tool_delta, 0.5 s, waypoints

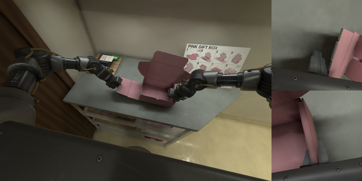R 257 632 391, -8 94 33, 97 15 -20, 9. L -104 628 466, 52 85 0, 84 -51 -17, 0. Base. Head 11 54. Camera 653, 0 81 58, 100 0 0

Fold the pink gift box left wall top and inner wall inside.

R498498504484500495491 L500525496500505500501 B500500500 E499500
